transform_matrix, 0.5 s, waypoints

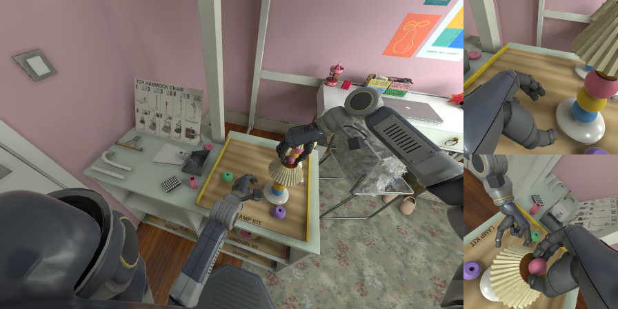R 490 -47 258, -1 0 -100, -15 99 0, 27, tips 15 26 124, 24 68 125, 6 68 125, -10 40 66, -22 39 60. L 442 38 87, 39 -55 -74, -87 -49 -8, 58, tips 15 -10 124, 23 -83 126, 6 -83 125, -10 -40 66, -21 -39 59. Base. Camera 94 36 679, 63 20 -75, 31 -95 1
right matrix: -0.988 -0.153 -0.008 0.490 -0.153 0.988 0.001 -0.047 0.008 0.003 -1.000 0.258; gripper: 0.027; thumb: 0.015 0.026 0.124; index: 0.024 0.068 0.125; middle: 0.006 0.068 0.125; ring: -0.010 0.040 0.066; little: -0.022 0.039 0.060
left matrix: 0.319 -0.866 0.386 0.442 -0.673 -0.493 -0.551 0.038 0.667 -0.084 -0.740 0.087; gripper: 0.058; thumb: 0.015 -0.010 0.124; index: 0.023 -0.083 0.126; middle: 0.006 -0.083 0.125; ring: -0.010 -0.040 0.066; little: -0.021 -0.039 0.059
base: 0.000 0.000 0.000

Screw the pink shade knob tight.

right matrix: -0.993 -0.117 0.000 0.491 -0.117 0.993 -0.005 -0.046 0.000 -0.005 -1.000 0.258; gripper: 0.007; thumb: 0.016 0.037 0.122; index: 0.023 0.059 0.124; middle: 0.006 0.060 0.124; ring: -0.010 0.040 0.064; little: -0.021 0.039 0.058
left thumb: 0.015 -0.011 0.124; index: 0.024 -0.083 0.126
base: 0.000 0.000 0.001
